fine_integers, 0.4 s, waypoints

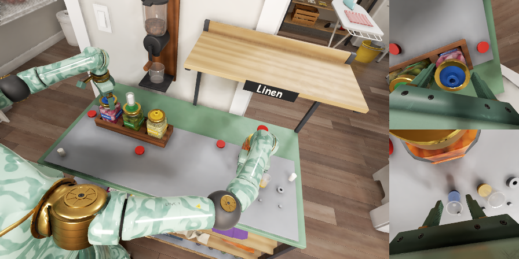R 479 -631 64, 0 0 -100, 0 -100 0, 55. L 589 29 144, 0 0 -100, 59 81 0, 85. Base. Camera -5 -460 802, 65 9 -75, 26 -96 11
47872,-63114,6382,31375,-41,34,5511,58871,2946,14369,-9699,-29846,-10,8536,0,0,0

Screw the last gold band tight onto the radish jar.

47860,-63127,6358,31375,-44,34,5511,58942,2779,14525,3496,-31181,-9,8536,-1,-2,1
